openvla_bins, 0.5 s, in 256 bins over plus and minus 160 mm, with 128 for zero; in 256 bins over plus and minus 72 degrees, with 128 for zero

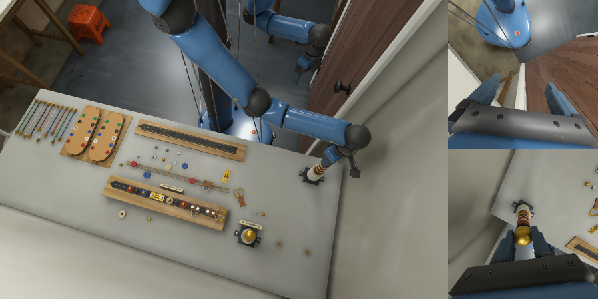R 396 42 944, 4 35 94, -91 41 -11, 35. L 348 -325 1098, 4 35 94, 80 -57 18, 94. Base. Camera 1953, -4 -35 -94

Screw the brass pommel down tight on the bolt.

128 128 128 130 149 183 66 128 128 128 128 128 128 255 128 128 128
